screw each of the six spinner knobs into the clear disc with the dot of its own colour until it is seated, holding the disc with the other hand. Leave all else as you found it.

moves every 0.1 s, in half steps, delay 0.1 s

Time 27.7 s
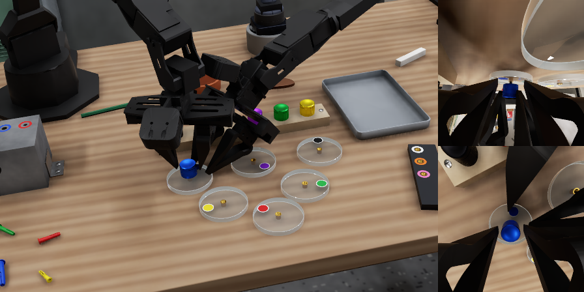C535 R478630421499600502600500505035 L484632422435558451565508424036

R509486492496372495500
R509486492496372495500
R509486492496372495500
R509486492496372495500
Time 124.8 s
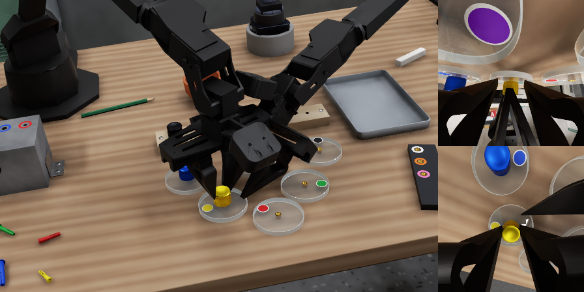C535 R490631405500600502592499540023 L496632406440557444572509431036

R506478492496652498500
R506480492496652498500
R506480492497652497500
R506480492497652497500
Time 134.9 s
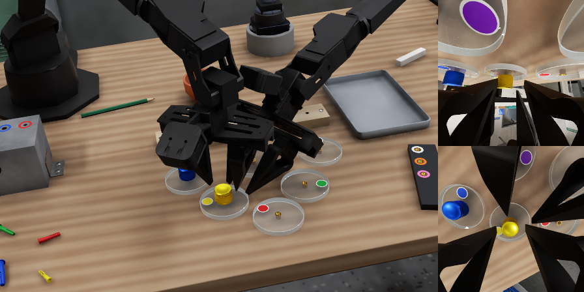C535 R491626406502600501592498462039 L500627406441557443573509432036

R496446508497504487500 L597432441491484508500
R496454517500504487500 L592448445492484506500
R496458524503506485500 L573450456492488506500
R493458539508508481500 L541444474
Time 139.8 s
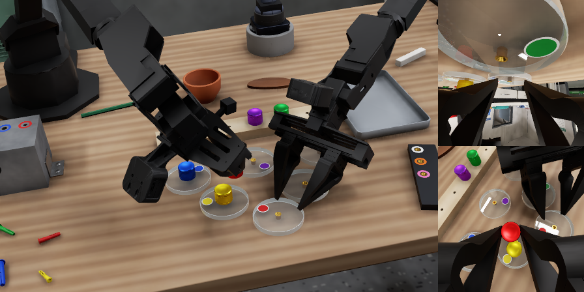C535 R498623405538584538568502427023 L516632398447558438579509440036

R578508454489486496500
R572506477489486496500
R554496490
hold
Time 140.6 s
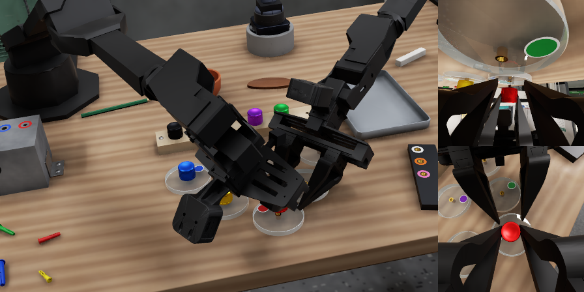C535 R510628397536586537573499432023 L515632398447558438579509440036

R499460486 L500498503500500500500
R495474488
R495490491497500497500 L501498502
R495498491
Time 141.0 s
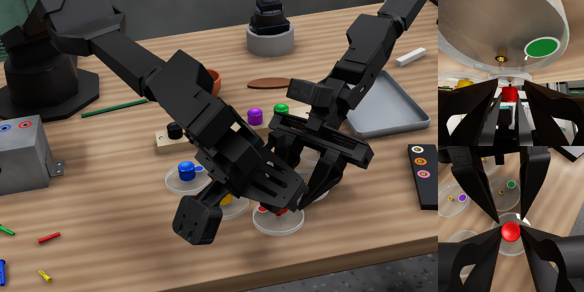C535 R510629397536586537573499432023 L515632398447558438579509440036

R498498494499500498500
hold
hold
R501478492496528495500
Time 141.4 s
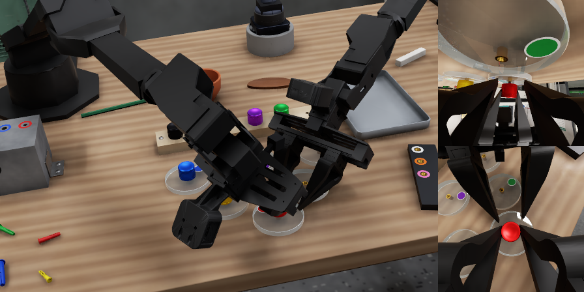C535 R509630397536586537573499432023 L515632398447558438579509440036

R504462489495554494500
R506460492495576497500
R511460494495582497500
R509462495493584495500
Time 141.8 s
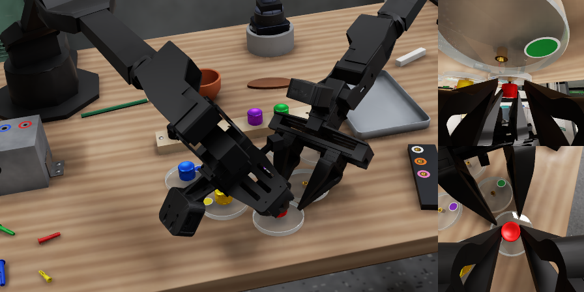C535 R510630397545586524547500412023 L515632398447558438579509440036

R509464495493584495500
R506464495493584495500
R506466495493584495500
R506466495495582497500
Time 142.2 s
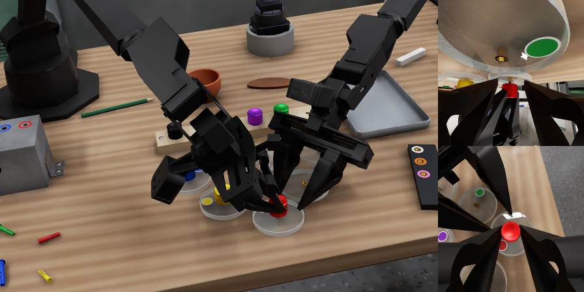C535 R510630396550586501502500400023 L515632398447558438579509440036

R506466495495582497500
R506462495492582496500
R508460494491578495500
R508458494491554495500
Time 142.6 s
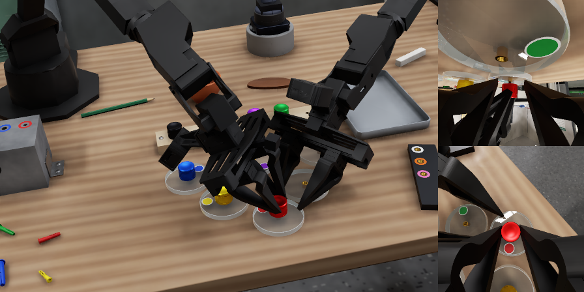C535 R510631396545587481460501408023 L515632398447558438579509440036

R509456495491528495500
R509456495
hold
R509456495492500494511
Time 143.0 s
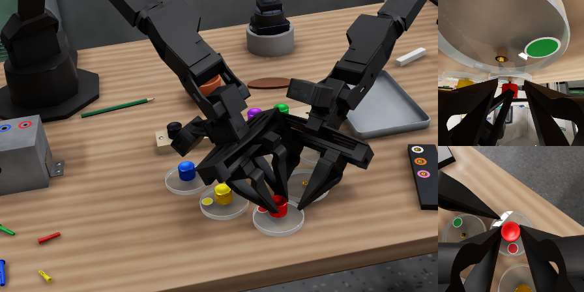C535 R509631396540587473444500417023 L515632398447558438579509440036

hold
hold
hold
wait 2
R508466494501460507500
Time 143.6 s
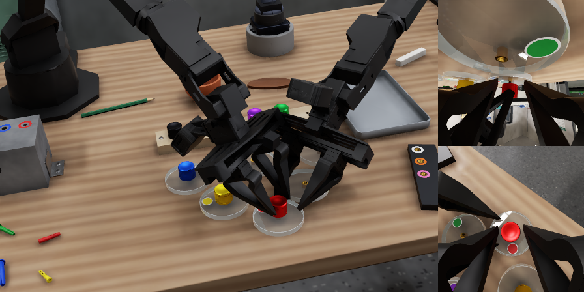C535 R509631396540587472445499417034 L515632398447558438579509440036

R506474492506420521500
R504478486509390534500
R494484484509384539500
R498478491500380541500
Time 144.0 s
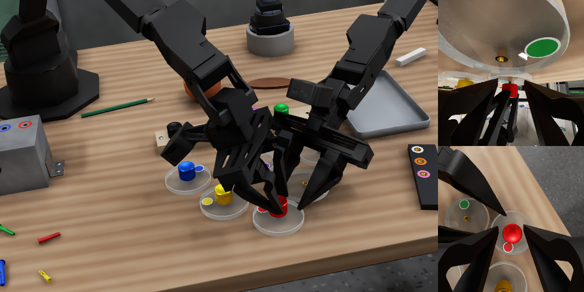C535 R509630396533594496493498400034 L515632398447558438579509440036

R504474499491376543500
R510474502482376541500
R514474504476376537500
R514476504476376525500
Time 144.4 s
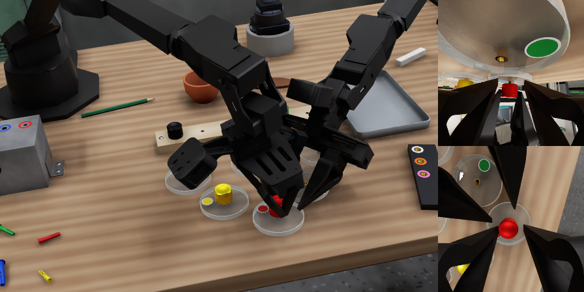C535 R508630395511599506551500414034 L515632398447558438579509440036

R511476501483376511500
R506476495488378502500
R505476491492380496500
R505476491493380495500
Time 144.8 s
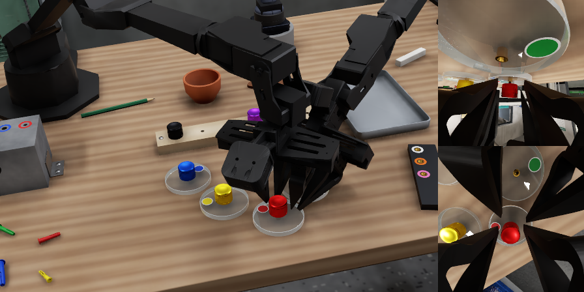C535 R509630397499600502597501477034 L515632398447558438579509440036

R506476492495378494500
R508476494495378494500
R508476494495378494500
R508476494495380494500
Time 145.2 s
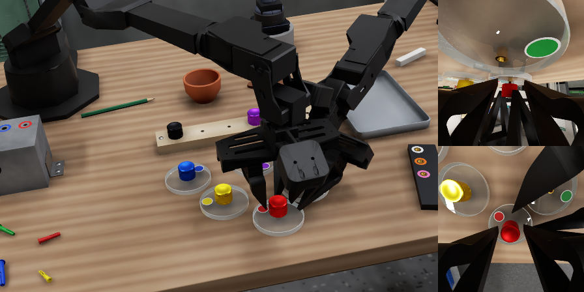C535 R509630397499600502593500537034 L515632398447558438579509440036

R508476494495380494500
R508476494495378494500
R508476494495378494500
R508476494495378494500
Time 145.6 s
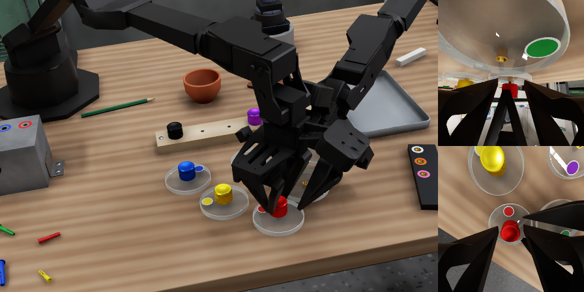C535 R509630397500600502540498592034 L515632398447558438579509440036

R508476494495386494500
R508476494495418494500
R508476494495454494500
hold
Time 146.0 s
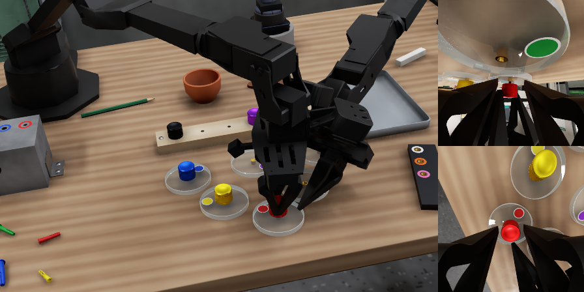C535 R509630397500600502489498599034 L515632398447558438579509440036

hold
R505472493496546495465
R502470493496594495500
R502468493497632497500
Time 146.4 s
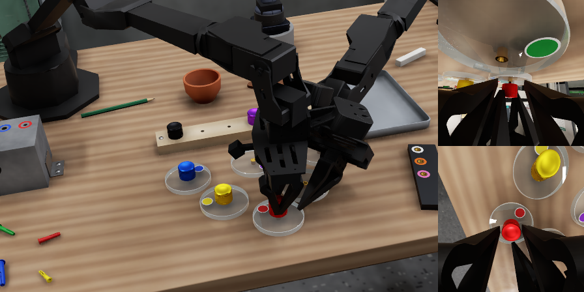C535 R510630396500600502499498600026 L515632398447558438579509440036

R502468493497644497500
R502468493497646497500
R502468493497646497500
R503468495497646497500
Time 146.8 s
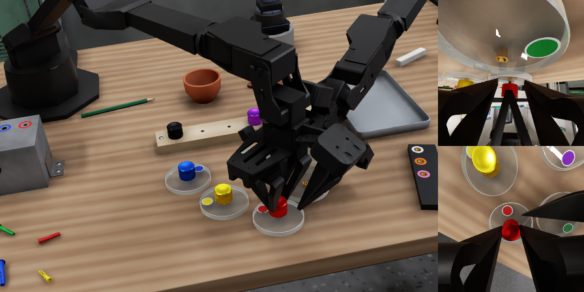C535 R509630396500600502572499569023 L515632398447558438579509440036

R503468495497646497500
R503468495497646497500
R505468496497644497500
R506468495497644497500
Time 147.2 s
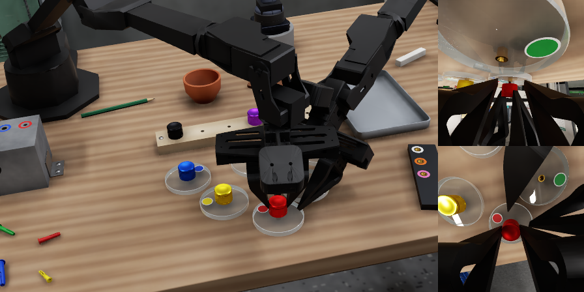C535 R509630396500600502600501493023 L515632398447558438579509440036

R506468495496646495500
R506468495496646495500
R508470494496646495500
R508468494496646495500
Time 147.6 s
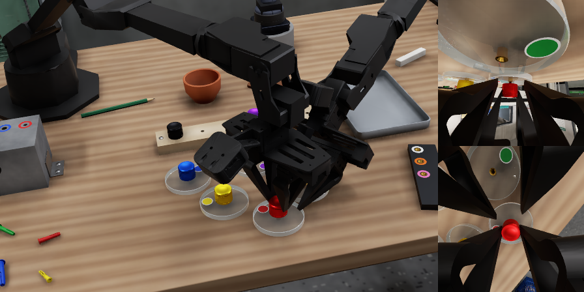C535 R509630396499600502561502421023 L515632398447558438579509440036

R508468494496646495500
R508468494496646495500
R508470494496638495500
R508470494496598495500
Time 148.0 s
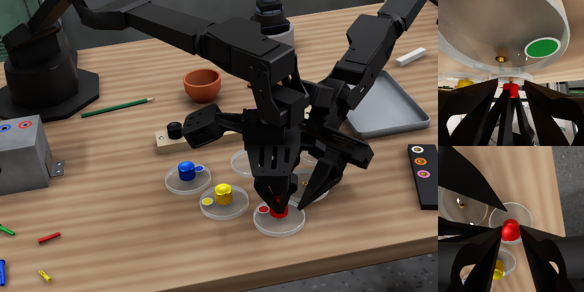C535 R509630396499600503473502404023 L515632398447558438579509440036

R506470492495554494500
hold
hold
R506468492495456494510
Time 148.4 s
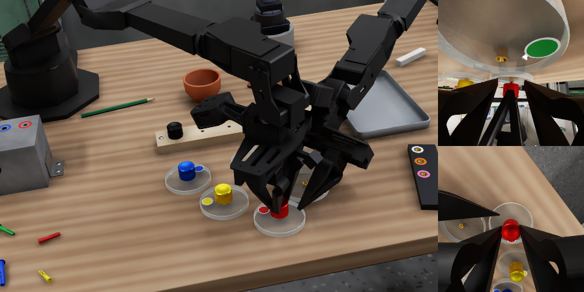C535 R509630396500600503452502412023 L515632398447558438579509440036

R506468492494408492508
R506466492494370492500
R506466492494360492500
R505466493492356494500
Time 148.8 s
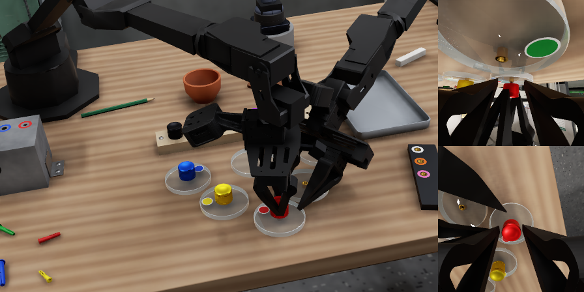C535 R509630396500600503511503401031 L515632398447558438579509440036

R506466492492356494500
R506466492492354494500
R505466493494356492500
R505466493494354492500
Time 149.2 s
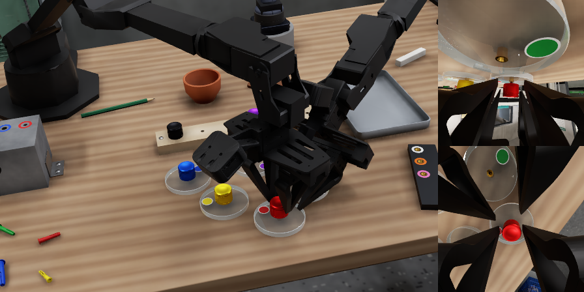C535 R509630396500600502574501433031 L515632398447558438579509440036

R506466495494356492500
R505466493493356495500
R505466493493356495500
R505466493493356495500
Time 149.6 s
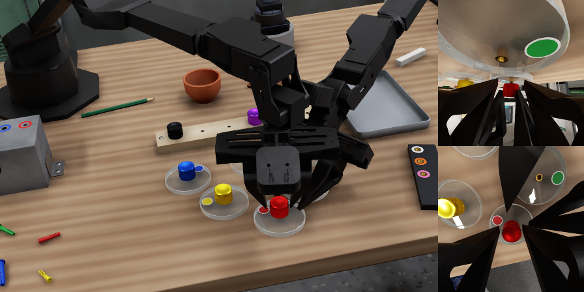C535 R509630396500600502600500510031 L515632398447558438579509440036

R508466494494354492500
R508466494494354492500
R508466494494354492500
R508466494494354492500
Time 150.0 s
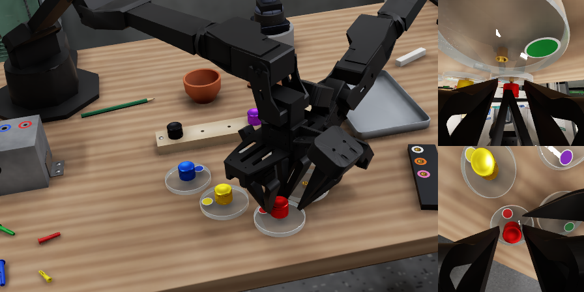C535 R509630396500600502559499581031 L515632398447558438579509440036

R508468494494362492500
R508468494494402492500
R508468494494446492500
R506468495495480494500
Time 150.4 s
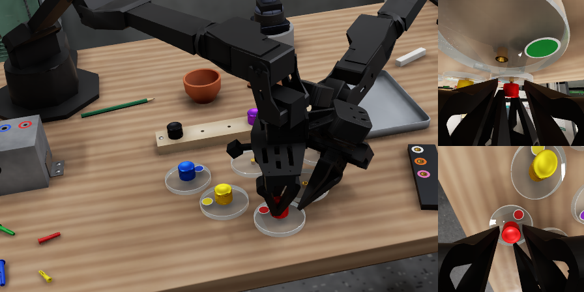C535 R509630396500600502491498600031 L515632398447558438579509440036

R506466495
hold
hold
R506466495496546495468
R506468495496592495500
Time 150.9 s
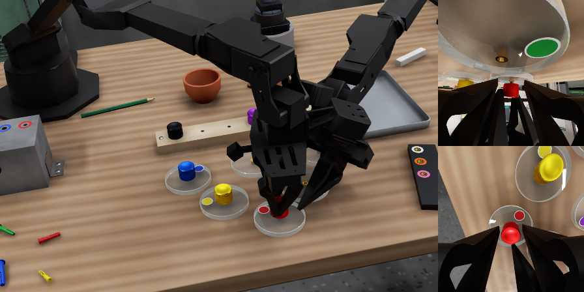C535 R509630396500600502488498599031 L515632398447558438579509440036

R508468494496630495500
R508468494496642495500
R506468492496646495500
R506468492495646497500
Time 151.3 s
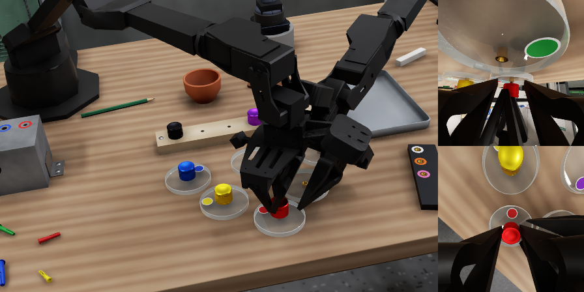C535 R509630396500600502556498583023 L515632398447558438579509440036

R506468492496646498500
R504468492496644498500
R504468492497646497500
R504468489495646497500
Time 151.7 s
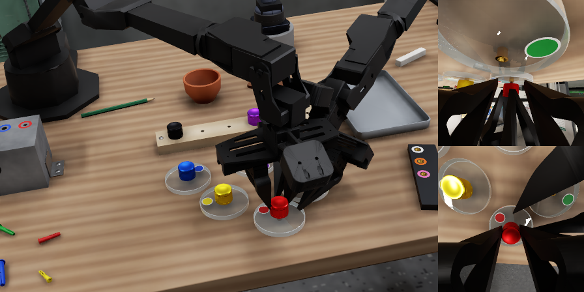C535 R509630397500600503599500514023 L515632398447558438579509440036

R504468489495646497500
R504468489495646497500
R502468490496646498500
R502468490497646497500
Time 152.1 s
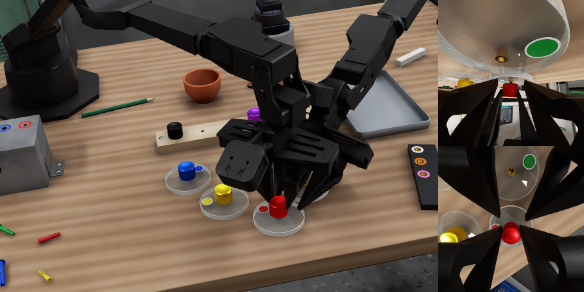C535 R510630397500600502583501444023 L515632398447558438579509440036

R502468490497646497500
R502468490497646497500
R502468490497646497500
R502468490496640495500
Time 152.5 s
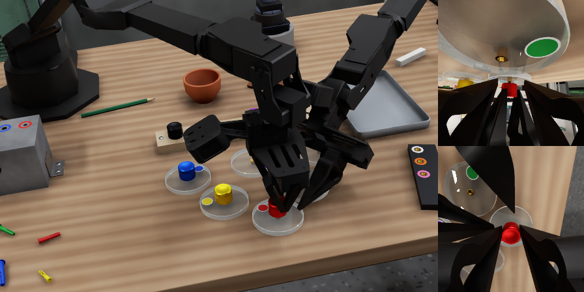C535 R509630397500600502514502401023 L515632398447558438579509440036

R502468490496600495500
R502468490496556495500
hold
hold
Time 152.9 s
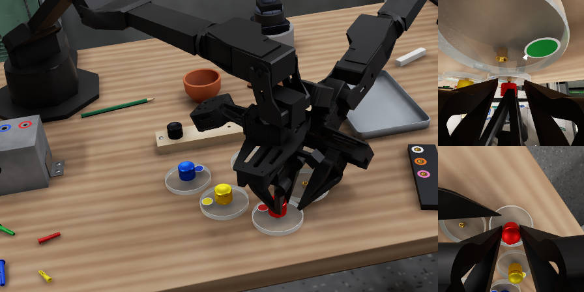C535 R509631397500600502454502411023 L515632398447558438579509440036

R504466492495456494510
R502464490492408494508
R502464490492370494500
R502464490492360494500
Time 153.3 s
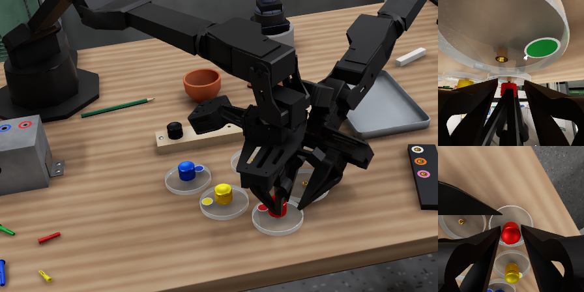C535 R509631397500600502471502404031 L515632398447558438579509440036

R504462492494358492500
R504462492494356492500
R504462492494356492500
R504460492492356494500
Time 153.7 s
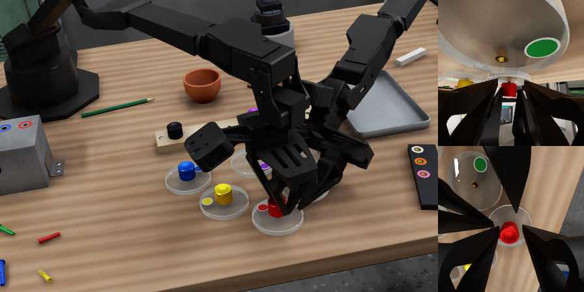C535 R509631396500600502559502419031 L515632398447558438579509440036

R504460492492356494500
R504460492492354494500
R504460492492354494500
R504460492494356492500
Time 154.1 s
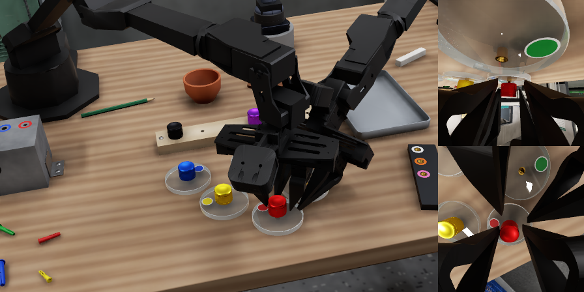C535 R509631396500600502598501479031 L515632398447558438579509440036

R504460492494356492500
R504460492494356492500
R505460491494354492500
R505460491492354494500
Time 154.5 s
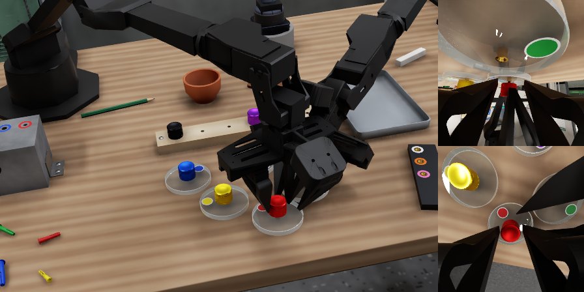C535 R509631397500600502581499558031 L515632398447558438579509440036

R505460491492356494500
R507462489492364491500
R508462491494402492500
R508462491494446492500
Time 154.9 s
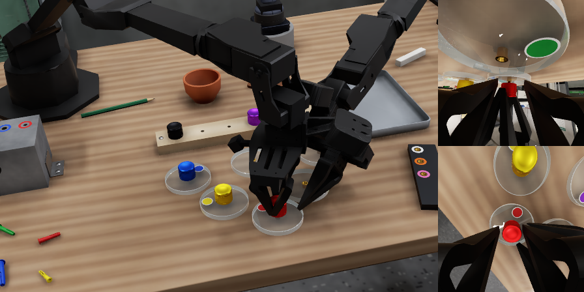C535 R509631397499600502512498599031 L515632398447558438579509440036

hold
hold
R506466492495544494468
R506468492495592494500
